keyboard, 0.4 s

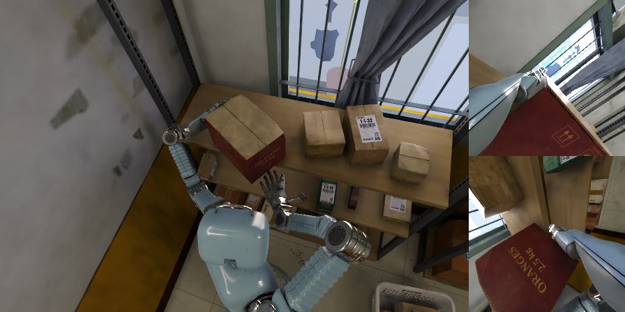R -26 1150 574, -44 -46 77, 3 85 53, 53, tips 57 140 61, 29 204 87, 5 215 96, -20 206 88, -45 176 76. L -187 1068 763, 84 1 -54, -54 0 -84, 53, tips 58 -140 61, 29 -204 87, 6 -216 94, -20 -206 88, -45 -176 77. Camera 1683, -12 87 49, 99 14 0

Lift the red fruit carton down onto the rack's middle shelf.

R> a18 r8 w23 e1 j1 middle 0 1 -1 L> d2 r4 s7 e1 middle -1 -1 -1
